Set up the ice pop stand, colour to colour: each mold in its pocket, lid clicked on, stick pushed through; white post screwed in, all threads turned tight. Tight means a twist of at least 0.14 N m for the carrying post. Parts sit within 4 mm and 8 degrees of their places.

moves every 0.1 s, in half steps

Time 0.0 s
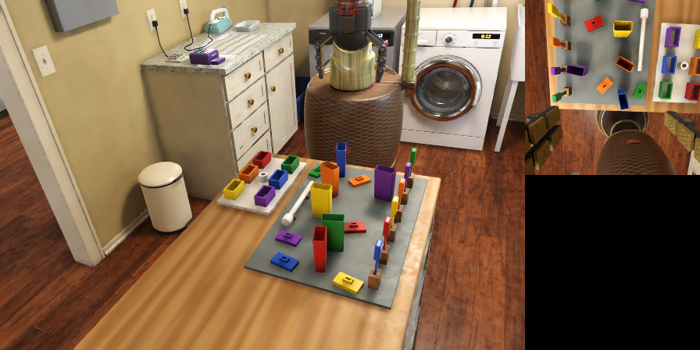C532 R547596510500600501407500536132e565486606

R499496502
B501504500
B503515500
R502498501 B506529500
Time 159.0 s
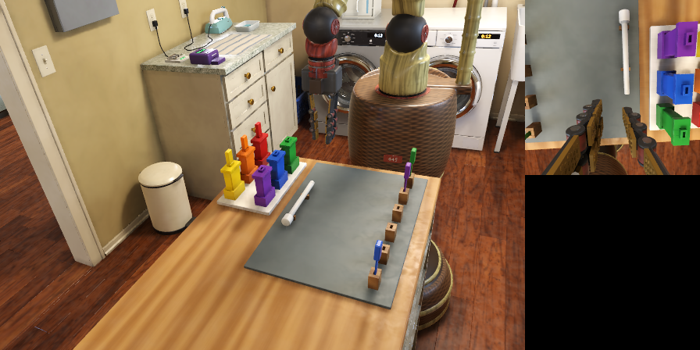C532 R532629504500600500411500545028e583494569

R625504496
R625504496
R625504496
R625504496
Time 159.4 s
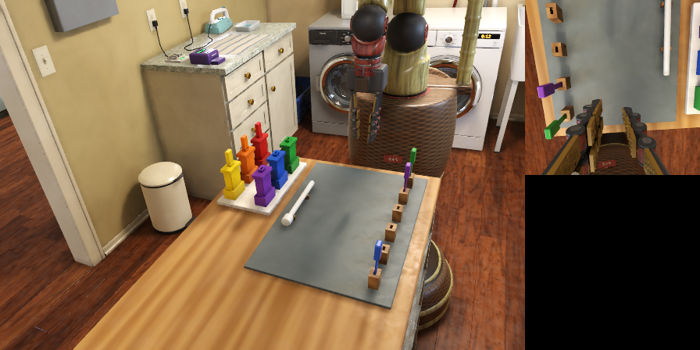C532 R559630503499600501411499545028e595492574

R623506497
R619510496
R596518496
R565528497
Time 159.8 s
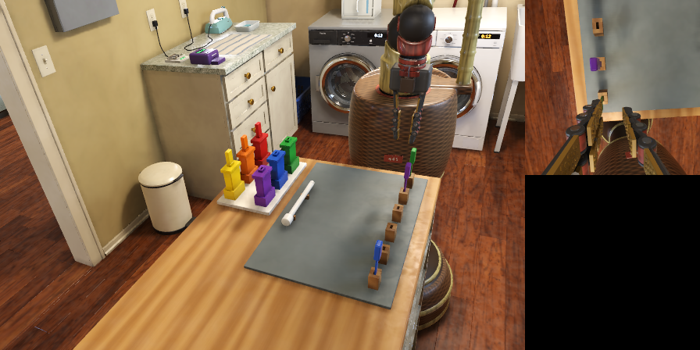C532 R582632502499600501411499545028e602491576

R533522500
R509508502
R499498502
hold
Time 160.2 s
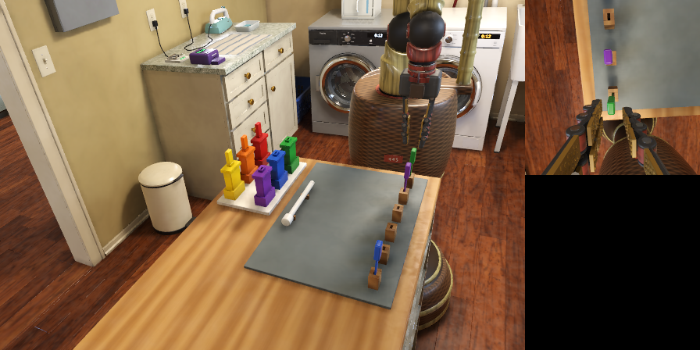C532 R588636502500600501411500545028e602492574

hold
hold
hold
R496498501
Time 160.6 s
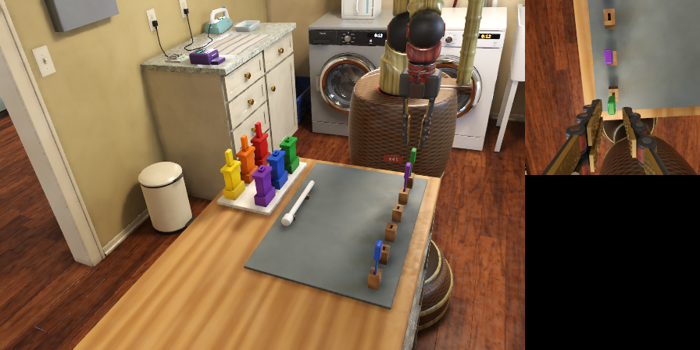C532 R588636502500600501411500545028e602492574

hold
R497498503
hold
hold
R499514504
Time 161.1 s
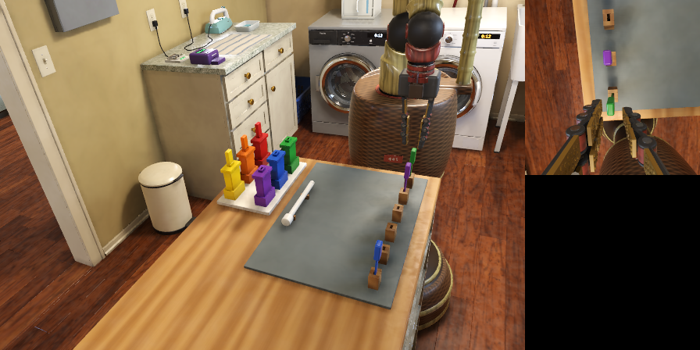C532 R588636501500600501411500545028e602492573

R499532504500498500500
R499538502
R498534501
R499526502
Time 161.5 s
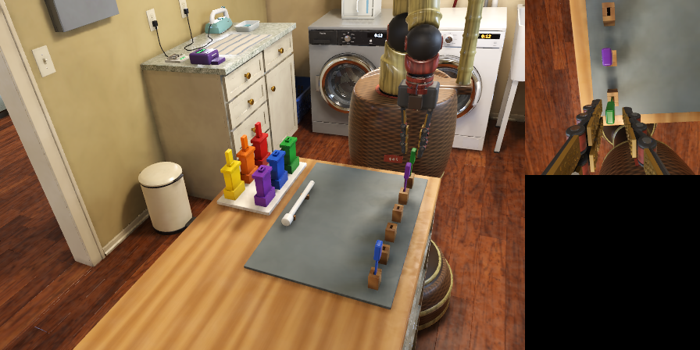C532 R588643501500600501410500545028e601495568

R499516504
hold
hold
hold
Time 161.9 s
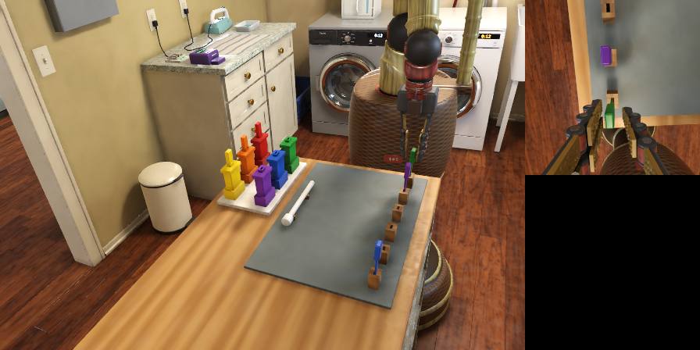C532 R588647502500600501410500545028e601496566

hold
R498498501500500500472
hold
hold
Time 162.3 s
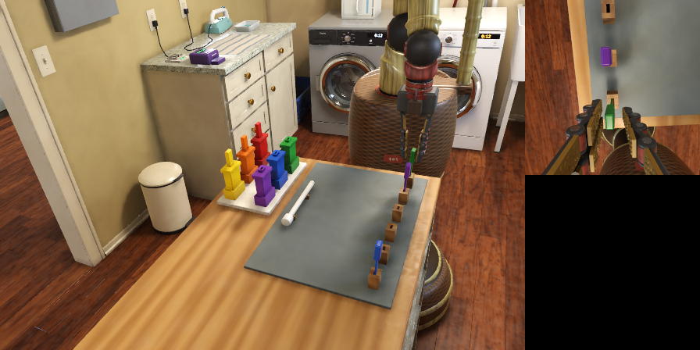C532 R588647502500600501410500544028e601496566

hold
hold
hold
hold
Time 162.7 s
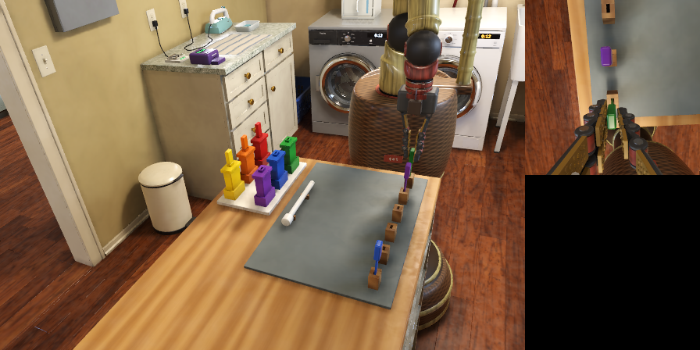C532 R588647502500600501410500544014e601496566

hold
hold
hold
R499492504
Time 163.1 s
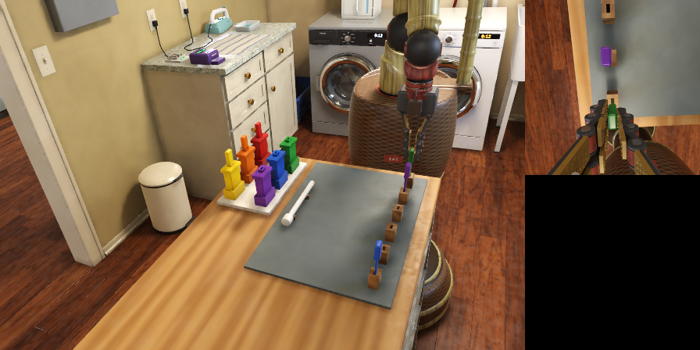C532 R588647502500600501410500544011e601496566

R499464504
R495430505
R478412512
R454412522
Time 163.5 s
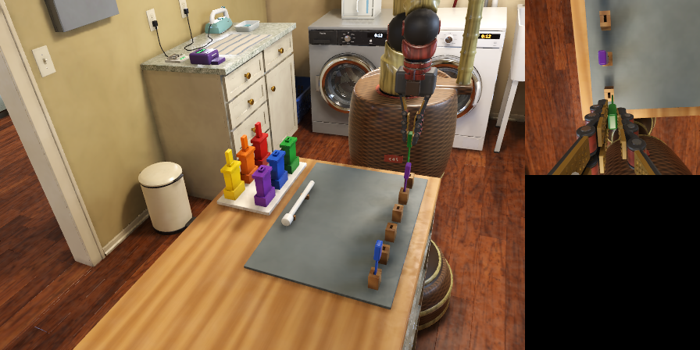C532 R585633503501600500410500544011e602491576

R424434532
R399460543
R386474548
R385476549
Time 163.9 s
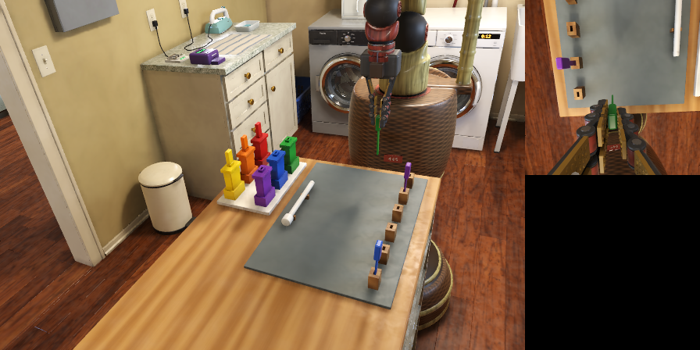C532 R563624512502600500410502544011e600489584

R386476548
R389476550501500504500
R387478550
R387478550
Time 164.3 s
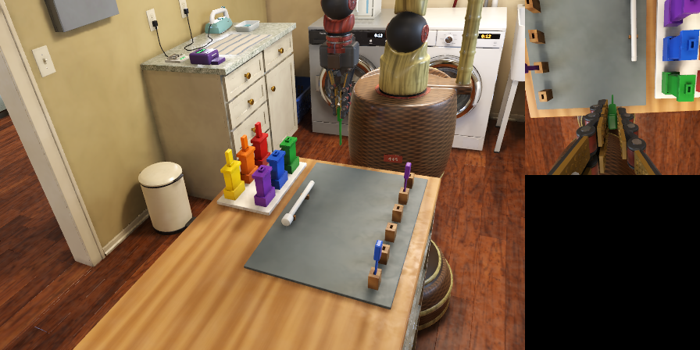C532 R542620520502600499410502544011e596488586

R386476548
R386478548
R389480550
R397486548
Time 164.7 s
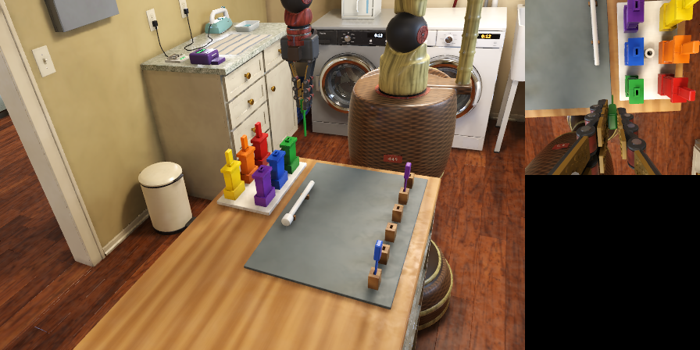C532 R515615532502600499410502544011e587489585

R420500535
R448516524
R476514512
hold
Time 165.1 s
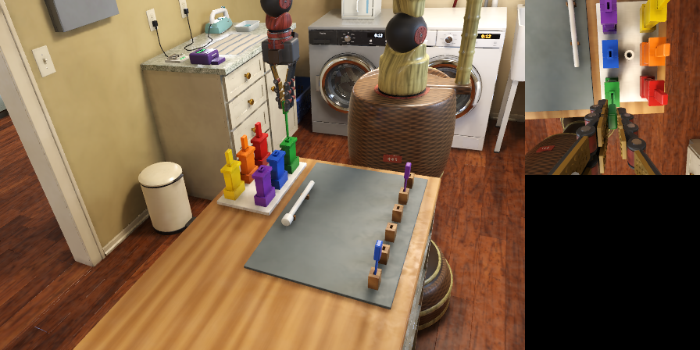C532 R505618536501600500410501544011e580491583

R502496501
hold
hold
hold
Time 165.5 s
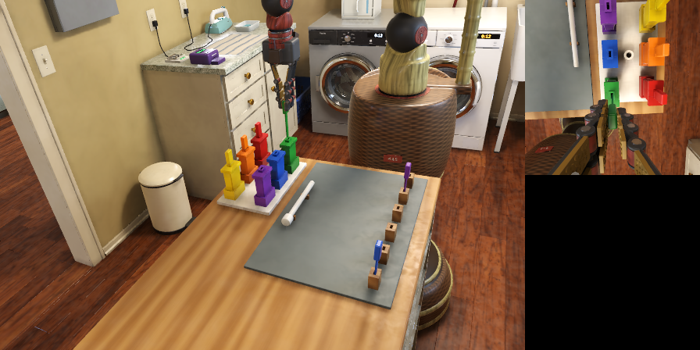C532 R505618536501600500410501544011e580491583

hold
R502500499
R502504499
R502504501
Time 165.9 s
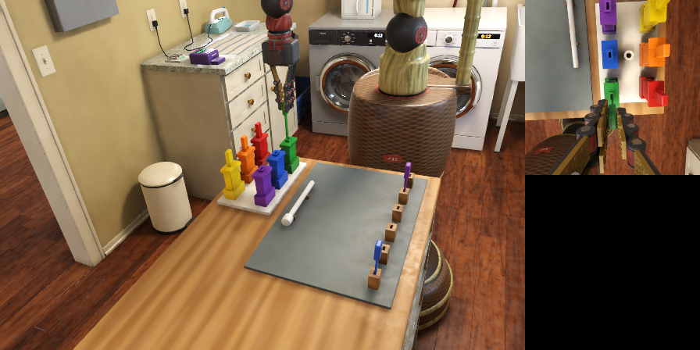C532 R505619536501600500410501544011e579491582

R502504501
R504504501
hold
hold
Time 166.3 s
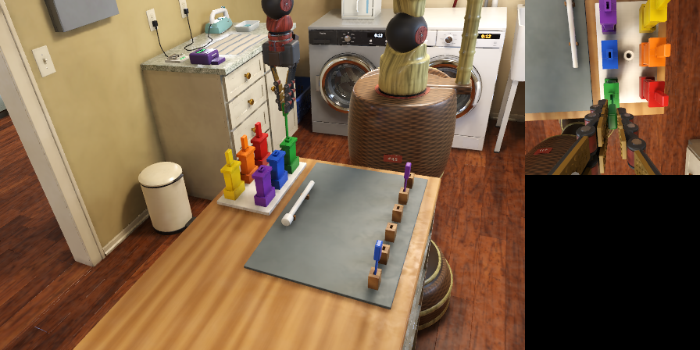C532 R505619536500600500410500544011e579491582

R502502501
hold
R502500501
R502494501
R503486503
R503486503
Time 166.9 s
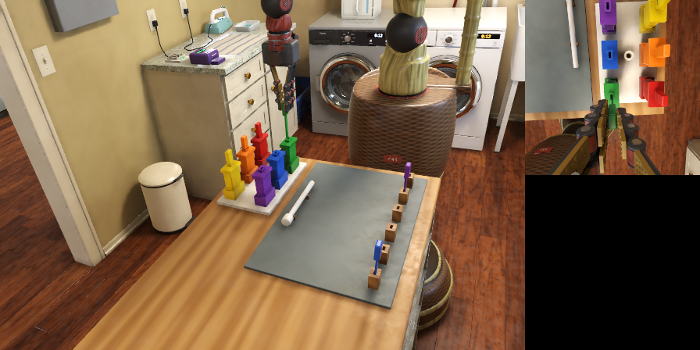C532 R505618536501600500410501544011e580491582

hold
R502496501
hold
hold
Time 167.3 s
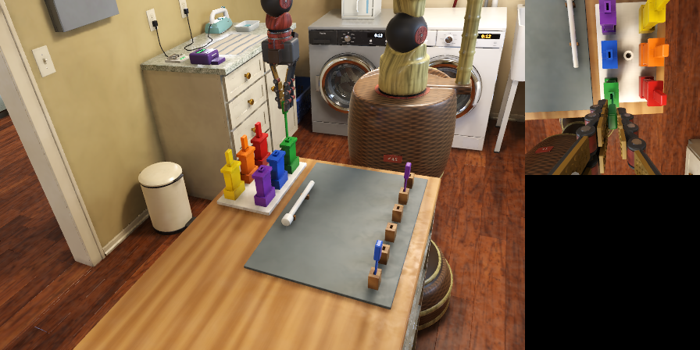C532 R505618536501600500410501544011e580491583

hold
R505496503
R507496502
hold
hold
